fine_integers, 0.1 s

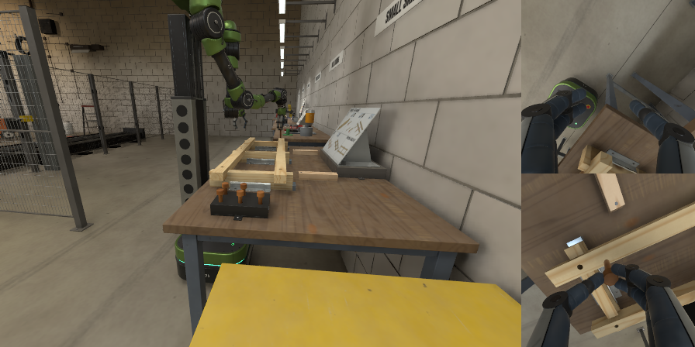R 430 271 171, -2 -7 -100, -31 -95 8, 10, tips 0 -13 144, 12 13 146, -12 15 146. L 69 613 147, 0 0 -100, 87 50 0, 60, tips 0 39 146, 12 -38 146, -12 -38 147. Base. Camera 440 -1326 306, -9 95 -29, 99 10 1
42958,27107,17137,30249,-4887,-167,988,0,-1313,14404,1152,1284,14572,-1151,1486,14605,6864,61322,14721,-15710,-27189,5,6041,0,3924,14573,1151,-3829,14640,-1151,-3825,14651,0,0,0

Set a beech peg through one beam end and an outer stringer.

43104,32766,17137,30526,-3666,-195,0,0,1011,13225,1152,-440,13765,-1152,-560,13659,6855,61325,14714,-15710,-27189,-8,6053,0,3918,14577,1152,-3854,14637,-1151,-3884,14651,11,-2,1
